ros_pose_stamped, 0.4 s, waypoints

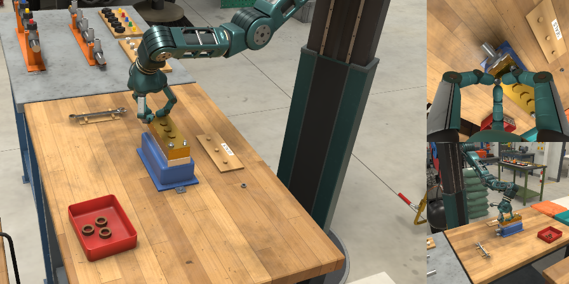R 531 -251 115, -11 10 -99, 21 97 8, 15, tips 0 -16 136, 14 8 137, -14 8 136. Base. Camera 1417 469 807, -72 -43 -55, -56 82 9
pose: {position: {x: 0.5306, y: -0.2507, z: 0.1147}, orientation: {x: -0.105, y: -0.992, z: -0.045, w: 0.058}}
gripper: {position: 0.0154}
thumb: {thumb_x: 0.0000, thumb_y: -0.0157, thumb_z: 0.1359}
index: {index_x: 0.0143, index_y: 0.0082, index_z: 0.1365}
middle: {middle_x: -0.0137, middle_y: 0.0079, middle_z: 0.1360}
base: {forward: 0.0000, left: 0.0000, turn_left: 0.000}

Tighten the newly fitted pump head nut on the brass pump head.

pose: {position: {x: 0.5293, y: -0.2517, z: 0.1140}, orientation: {x: 0.304, y: -0.950, z: -0.016, w: 0.068}}
gripper: {position: 0.0183}
thumb: {thumb_x: 0.0000, thumb_y: -0.0170, thumb_z: 0.1366}
index: {index_x: 0.0149, index_y: 0.0089, index_z: 0.1365}
middle: {middle_x: -0.0147, middle_y: 0.0087, middle_z: 0.1363}
